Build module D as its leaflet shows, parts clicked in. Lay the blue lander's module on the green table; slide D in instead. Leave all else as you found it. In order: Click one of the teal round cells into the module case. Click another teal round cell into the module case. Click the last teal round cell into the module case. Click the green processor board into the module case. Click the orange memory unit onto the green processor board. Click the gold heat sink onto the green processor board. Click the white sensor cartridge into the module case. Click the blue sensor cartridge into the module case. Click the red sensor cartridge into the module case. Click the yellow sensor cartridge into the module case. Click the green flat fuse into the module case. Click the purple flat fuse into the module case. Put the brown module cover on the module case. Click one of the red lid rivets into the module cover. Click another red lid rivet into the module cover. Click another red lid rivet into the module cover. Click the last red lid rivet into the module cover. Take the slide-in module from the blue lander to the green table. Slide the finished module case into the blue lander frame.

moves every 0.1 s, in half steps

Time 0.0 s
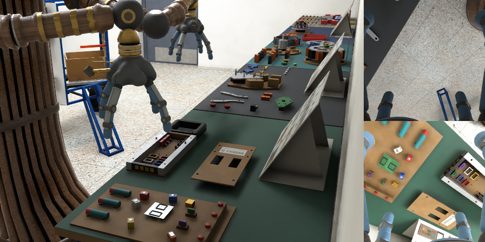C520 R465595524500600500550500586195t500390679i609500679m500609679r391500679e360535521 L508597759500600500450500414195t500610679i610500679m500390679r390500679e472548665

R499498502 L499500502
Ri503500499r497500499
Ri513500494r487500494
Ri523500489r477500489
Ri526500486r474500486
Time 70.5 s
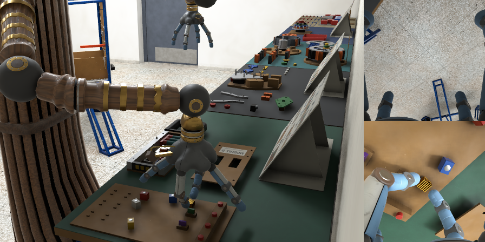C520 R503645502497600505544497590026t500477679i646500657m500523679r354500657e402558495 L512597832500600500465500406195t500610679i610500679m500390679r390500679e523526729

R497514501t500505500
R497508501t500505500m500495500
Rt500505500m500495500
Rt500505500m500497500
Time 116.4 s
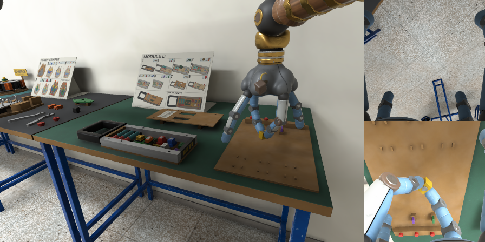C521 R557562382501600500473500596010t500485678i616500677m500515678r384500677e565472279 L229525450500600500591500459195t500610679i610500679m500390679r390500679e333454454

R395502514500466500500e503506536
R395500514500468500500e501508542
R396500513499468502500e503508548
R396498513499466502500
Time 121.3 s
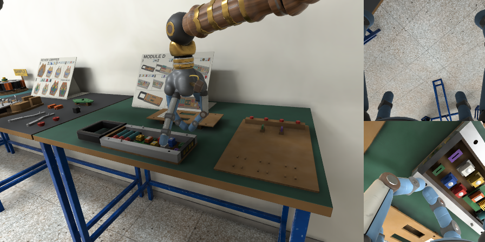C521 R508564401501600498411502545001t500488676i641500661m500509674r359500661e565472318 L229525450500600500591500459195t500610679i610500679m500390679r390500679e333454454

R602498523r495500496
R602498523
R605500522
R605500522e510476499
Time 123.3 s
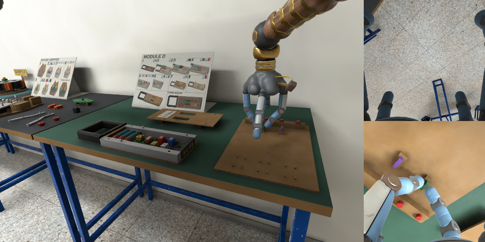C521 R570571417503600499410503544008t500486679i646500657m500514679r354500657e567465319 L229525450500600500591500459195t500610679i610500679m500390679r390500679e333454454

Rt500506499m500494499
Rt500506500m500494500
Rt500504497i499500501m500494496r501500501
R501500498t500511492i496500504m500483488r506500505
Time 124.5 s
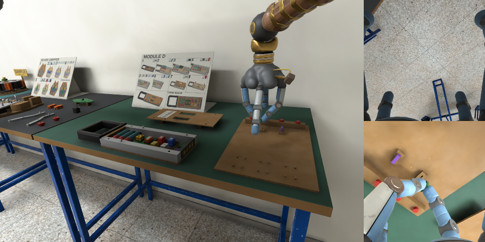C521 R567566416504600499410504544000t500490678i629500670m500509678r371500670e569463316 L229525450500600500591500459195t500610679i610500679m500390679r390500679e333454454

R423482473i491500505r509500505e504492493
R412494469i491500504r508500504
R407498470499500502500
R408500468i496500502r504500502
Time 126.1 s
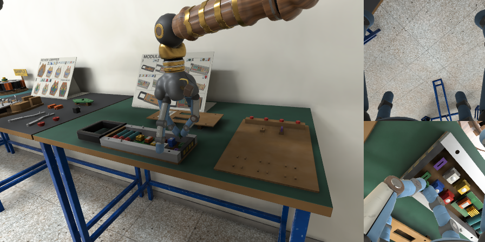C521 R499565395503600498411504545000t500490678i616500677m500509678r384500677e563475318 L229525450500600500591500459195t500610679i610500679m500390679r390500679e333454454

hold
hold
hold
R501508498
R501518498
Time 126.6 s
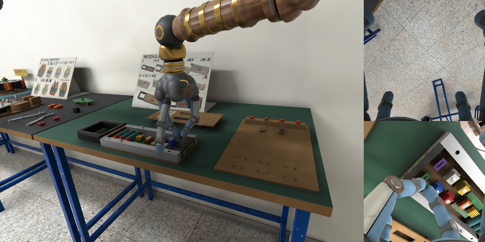C521 R499567395503600498411503545000t500490678i616500677m500510678r384500677e563476318 L229525450500600500591500459195t500610679i610500679m500390679r390500679e333454454

R500520496
R502518497
R501514498
R501510498
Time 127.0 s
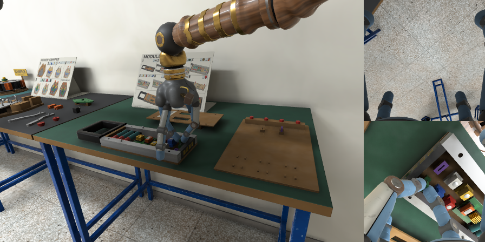C521 R499570395503600498411503545000t500490678i616500677m500510678r384500677e562477317 L229525450500600500591500459195t500610679i610500679m500390679r390500679e333454454

R502510497
R502510497t500517489m500472480
R502510497
hold
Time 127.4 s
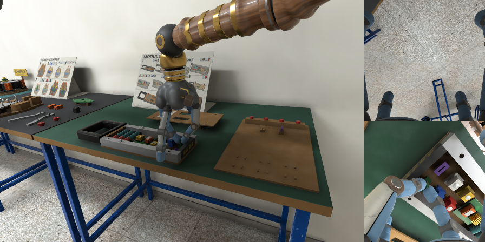C521 R499571395503600498411503545000t500490678i616500677m500509678r384500677e562478317 L229525450500600500591500459195t500610679i610500679m500390679r390500679e333454454

hold
R501508498
R500512496
R500514496
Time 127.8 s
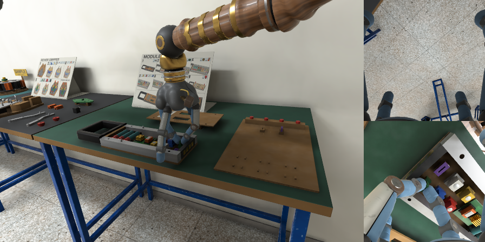C521 R499572395503600498411503545000t500491678i616500677m500509678r384500677e562478317 L229525450500600500591500459195t500610679i610500679m500390679r390500679e333454454

R502514497
R502512497
R502512497t500518488
R502512497501500503500
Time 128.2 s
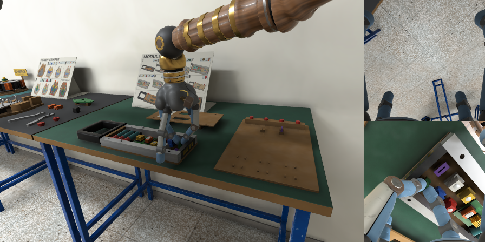C521 R499572395503600498411504545000t500491677i616500677m500510678r384500677e562478318 L229525450500600500591500459195t500610679i610500679m500390679r390500679e333454454

hold
hold
R502504497t500513492m500479486
R502496497t500505498m500492496
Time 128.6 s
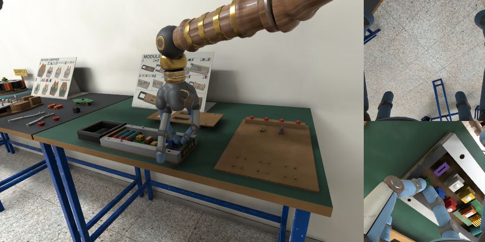C521 R499572395503600498411503545000t500491678i616500677m500510678r384500677e562478317 L229525450500600500591500459195t500610679i610500679m500390679r390500679e333454454

R501496498t500499500m500501500
R499498497500500500500
R499498497t500498499m500501499
Rt500497499m500501499
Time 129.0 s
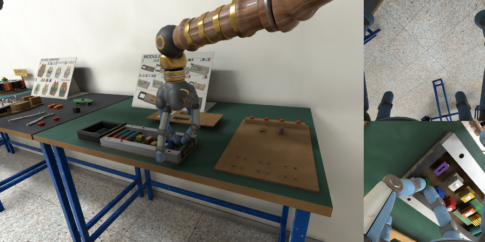C521 R499572395503600498411503545003t500490678i616500677m500512679r384500677e562478317 L229525450500600500591500459195t500610679i610500679m500390679r390500679e333454454

Rt500496500m500503500
Rm500503500
Rt500496501m500503500
hold
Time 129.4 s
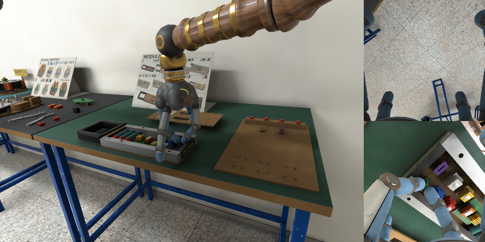C521 R499571395503600498411503545006t500488676i616500677m500513677r384500677e562478317 L229525450500600500591500459195t500610679i610500679m500390679r390500679e333454454

Rt500496502m500503501
hold
hold
R502486497t500496503m500503502
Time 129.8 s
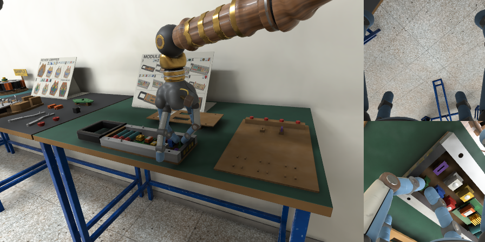C521 R499571395503600498411503545007t500487677i616500677m500514677r384500677e562478317 L229525450500600500591500459195t500610679i610500679m500390679r390500679e333454454

R508470498t500495503m500504502
R530466503m500501500
R555470508t500500499i515500492r485500492
R576480511t500501500i517500491m499500500r481500489
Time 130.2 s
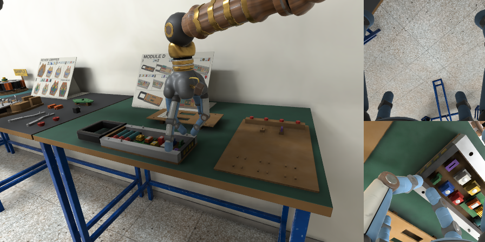C521 R507564396503600498411503545013t500484678i623500674m500516678r377500674e565473315 L229525450500600500591500459195t500610679i610500679m500390679r390500679e333454454

R591492515i517500490m500501501r481500489e518466480
R597498516t500500501i516500489r484500489
R597500516i513500490r488500491
R595500515t500499500i510500492
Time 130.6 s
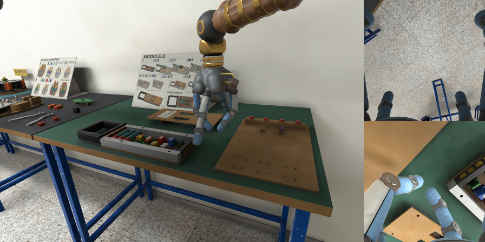C521 R528564400502600498411503545014t500484679i642500661m500517679r357500661e568467310 L229525450500600500591500459195t500610679i610500679m500390679r390500679e333454454

R597498516r496500496
R595498515501500498500r497500497
R595498515r497500497e506480501
R597498516r495500496e506480506
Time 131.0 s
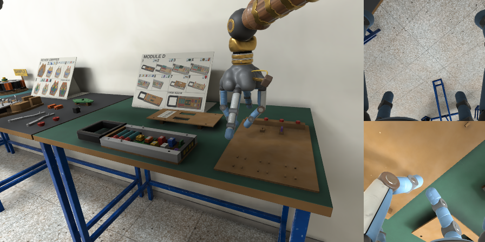C521 R550564404502600498411503545014t500483679i646500658m500517679r357500661e570463308 L229525450500600500591500459195t500610679i610500679m500390679r390500679e333454454

R595500515501498498500
R593502514r497500497
R595502515
R591506515
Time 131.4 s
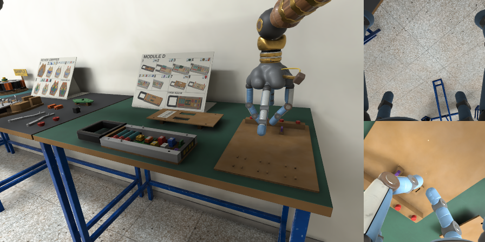C521 R571565408502600498410503544014t500483679i646500658m500517679r354500657e571460310 L229525450500600500591500459195t500610679i610500679m500390679r390500679e333454454

R580512513e497500526
R560512508e497500521
R539510504
R518506501
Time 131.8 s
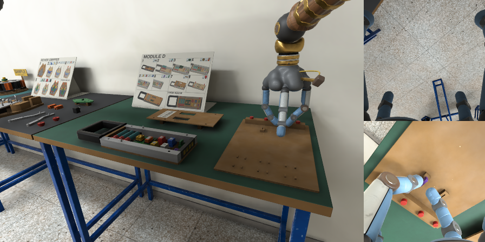C521 R583567410502600498410503544014t500483679i646500658m500517679r354500657e570461313 L229525450500600500591500459195t500610679i610500679m500390679r390500679e333454454

hold
hold
R499498497
R499500497t500498500m500502500
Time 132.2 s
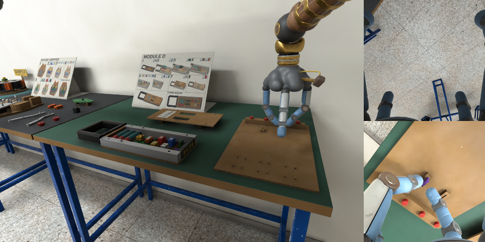C521 R583567410503600498410503544014t500483679i646500658m500517679r354500657e570461313 L229525450500600500591500459195t500610679i610500679m500390679r390500679e333454454

R499508497500502500500
R498516499t500503500m500496500
R500518500t500505500
R501514498t500505500m500494500
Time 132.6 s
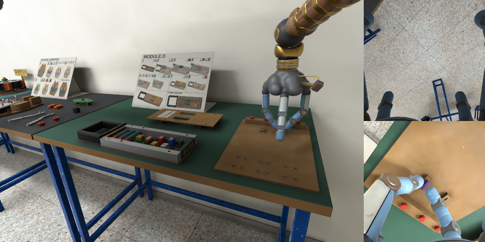C521 R583571410503600498411503545010t500485679i646500658m500515679r354500657e569463314 L229525450500600500591500459195t500610679i610500679m500390679r390500679e333454454

R499506497t500506500m500494500
R499500497501500498500t500505500m500494500
Rt500506499m500493499
Rt500504497m500492495r501500501
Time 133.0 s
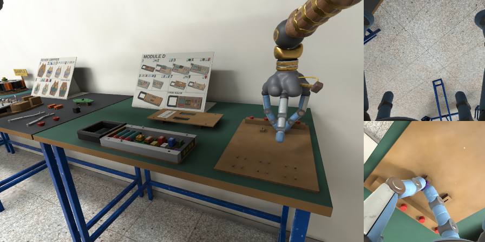C521 R583571410504600498411504545002t500489680i646500658m500511681r354500657e569463314 L229525450500600500591500459195t500610679i610500679m500390679r390500679e333454454

Rt500511492i497500503m500482487r506500505
Rt500518487i493500506m500472479r507500506
R499498497t500520487i491500508m500471479r508500506
R498482496i492500506r508500506
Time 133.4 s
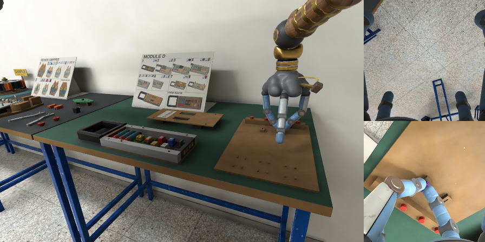C521 R583571410504600498411504545000t500490678i639500664m500510679r362500664e569463314 L229525450500600500591500459195t500610679i610500679m500390679r390500679e333454454

R493466496i492500506r508500506
R471458490i493500505r508500505e508478491
R445460483r508500505e509478484
R422474476r508500505e505492480
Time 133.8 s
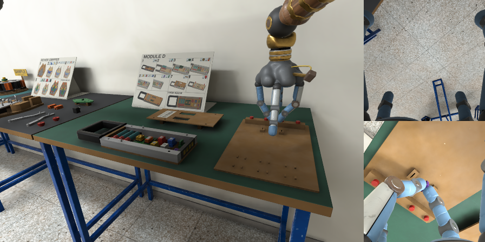C521 R577563409504600499411504545000t500491678i628500672m500510679r370500669e571459310 L229525450500600500591500459195t500610679i610500679m500390679r390500679e333454454

R407490473i501500499r508500505e501504482
R401498472r509500505e499508486
R400500469r508500504e497512489
R400500469e497514494
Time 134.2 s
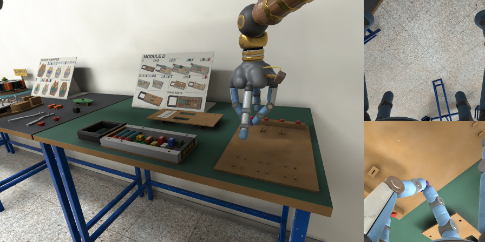C521 R552562402504600499411504545000t500491678i624500674m500510679r381500676e571460305 L229525450500600500591500459195t500610679i610500679m500390679r390500679e333454454

R399502471r504500502e496516500
R399500471e494518503
R400500469e493520505
R400500469e491522511
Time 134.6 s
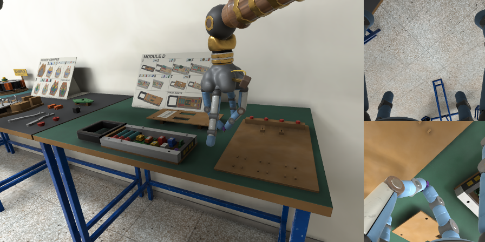C521 R532562396504600499411504545000t500491678i624500674m500510679r384500677e570464304 L229525450500600500591500459195t500610679i610500679m500390679r390500679e333454454

R402500470499500502500e491524516
R399502471e488528521
R401504472
R406508472
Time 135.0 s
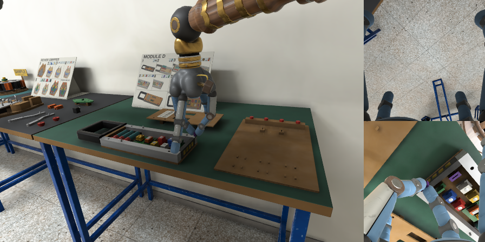C521 R507563389504600499411504545000t500491678i624500674m500510679r384500677e567470308 L229525450500600500591500459195t500610679i610500679m500390679r390500679e333454454

R414510474
R437510478
R461510485
R480506491
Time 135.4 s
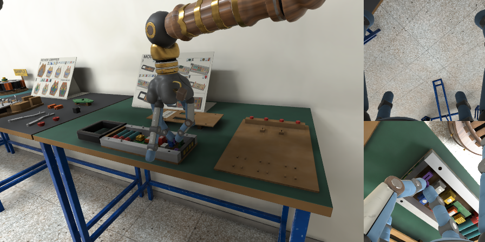C521 R495565385504600499411504545000t500491678i624500674m500510679r384500677e564476312 L229525450500600500591500459195t500610679i610500679m500390679r390500679e333454454

R493502496
R499500497
hold
hold
R502508497499500502500
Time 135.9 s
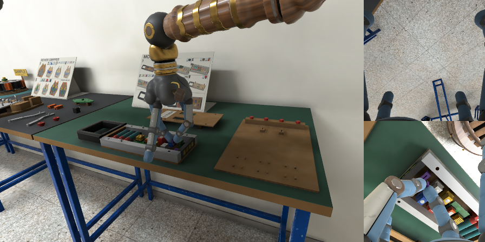C521 R494565385503600498411504545000t500491678i624500674m500510679r384500677e563477313 L229525450500600500591500459195t500610679i610500679m500390679r390500679e333454454

R502518497
R501520498
R501516498
R501514498
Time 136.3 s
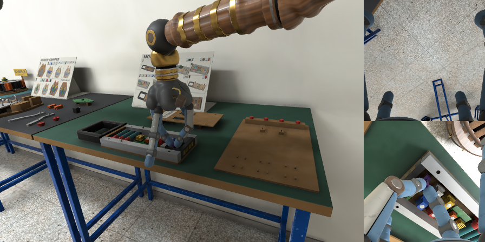C521 R494569385503600498411503545000t500491678i624500674m500510679r384500677e563478312 L229525450500600500591500459195t500610679i610500679m500390679r390500679e333454454

R501510498
R501510498
R499512497
hold
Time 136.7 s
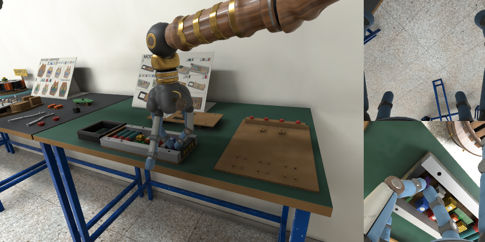C521 R494571385503600498411503545000t500491678i624500674m500510678r384500677e562479312 L229525450500600500591500459195t500610679i610500679m500390679r390500679e333454454

hold
R502506497
hold
hold
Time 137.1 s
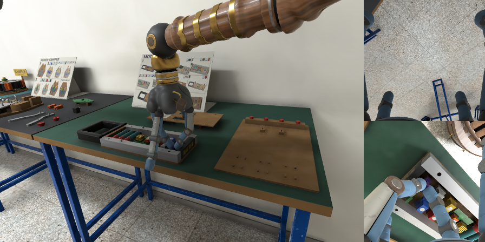C521 R494571385503600498411503545000t500491678i624500674m500510678r384500677e562479312 L229525450500600500591500459195t500610679i610500679m500390679r390500679e333454454

R499510497
R499512497
R502514497
R501512498
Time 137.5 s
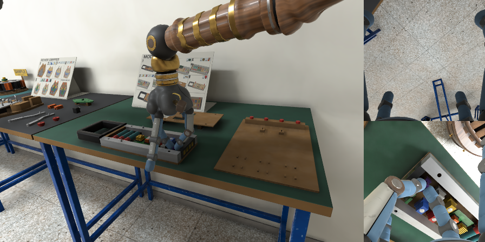C521 R494572385503600498411503545000t500491678i624500674m500510678r384500677e562479312 L229525450500600500591500459195t500610679i610500679m500390679r390500679e333454454

hold
R502512497
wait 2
R501504498t500509495i503500498m500485491
R499496497t500501500i501500500m500499500
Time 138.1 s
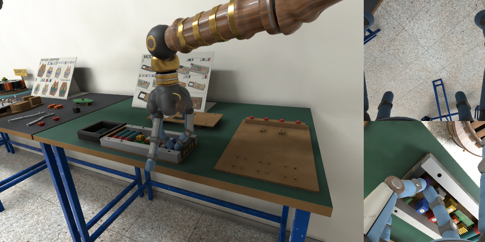C521 R494572385503600498411504545000t500491678i624500674m500510679r384500677e562479312 L229525450500600500591500459195t500610679i610500679m500390679r390500679e333454454

R499496497t500499500m500501500
Rt500499499m500501499
Rt500498499i501500500m500501499
Rt500497500m500502499r498500499
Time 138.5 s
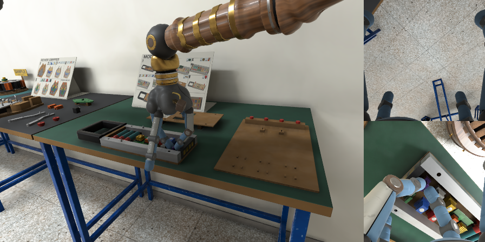C521 R494571385503600498411503545003t500489678i624500674m500512679r384500677e562479312 L229525450500600500591500459195t500610679i610500679m500390679r390500679e333454454

Rt500495500i502500499m500504499r496500498
Rt500495501m500505500
Rt500495501
Rt500495502m500504502
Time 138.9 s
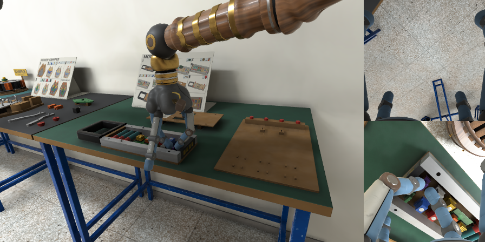C521 R494571385503600498411503545007t500488676i626500673m500514677r381500675e562479312 L229525450500600500591500459195t500610679i610500679m500390679r390500679e333454454

Rt500494502m500504502
Rt500494503m500505502
R501494498
R501480498t500494504m500505503
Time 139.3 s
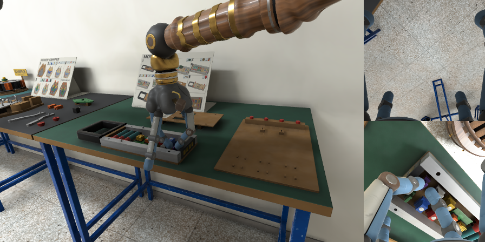C521 R494571385503600498411503545008t500487676i626500673m500515677r380500675e562479313 L229525450500600500591500459195t500610679i610500679m500390679r390500679e333454454

R503470506500498500500t500495503
R506468526499490502500t500498501i502500499m500499500r498500499
R506472547501482503500t500502499i509500494m500497499r486500492
R509484565502474501500t500503499i507500495r483500490
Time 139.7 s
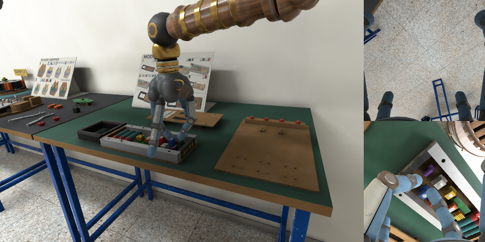C521 R495565390502600498408503540018t500481679i627500672m500519680r379500675e563475318 L229525450500600500591500459195t500610679i610500679m500390679r390500679e333454454

R509492577502468501500i513500490r484500489
R510494584502466501500t500501500i509500493r486500490
R511494587502466501500r490500492
R513494586501466503500i506500495
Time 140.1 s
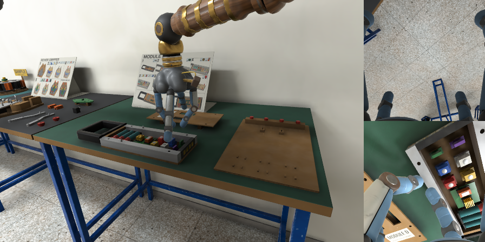C521 R497563410502600498401502513013t500484679i636500666m500516679r357500660e561470333 L229525450500600500591500459195t500610679i610500679m500390679r390500679e333454454

R513494586502466504500i505500496r497500497e483474566
R512496585503466502500i505500496e481474565
R512496580504466500500i505500496
R510496575503468502500i505500496
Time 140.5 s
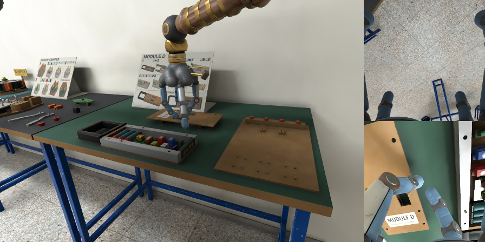C521 R499562428500600499401500489013t500484679i639500663m500516679r355500658e557464348 L229525450500600500591500459195t500610679i610500679m500390679r390500679e333454454

R510498572502470501500i505500495
R510500575503480499500i505500496
R511502570503488499500i505500496
R509504553e472496542
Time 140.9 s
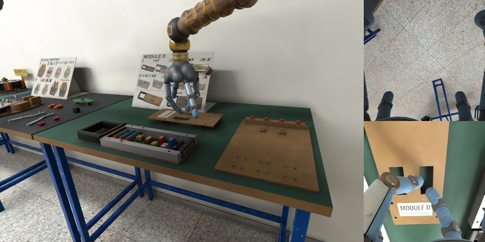C521 R502562447500600499405500469013t500484679i643500660m500516679r354500657e551463359 L229525450500600500591500459195t500610679i610500679m500390679r390500679e333454454

R505504532502498501500i503500497
R502500513i501500499
R503498499503500499500
hold
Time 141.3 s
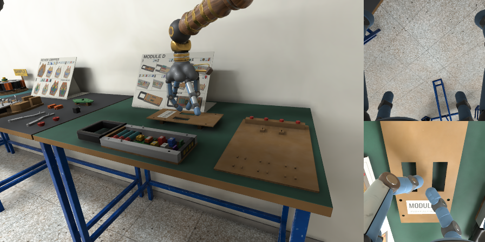C521 R502563452499600499405499468013t500484679i646500657m500516679r354500657e548462363 L229525450500600500591500459195t500610679i610500679m500390679r390500679e333454454

hold
Rt500496501m500503501
Rt500471508i498500501m500529508r501500501
Rt500429506i495500503m500573506r504500503
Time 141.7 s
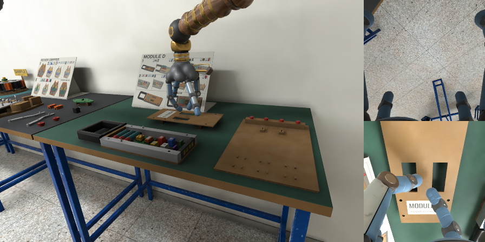C521 R502563452500600500405500468027t500476682i646500658m500523681r354500658e549462362 L229525450500600500591500459195t500610679i610500679m500390679r390500679e333454454

Rt500399486i494500503m500597492r506500503
Rt500413474i495500502m500586480r506500503
Ri497500501m500557476
Rt500480486m500531482
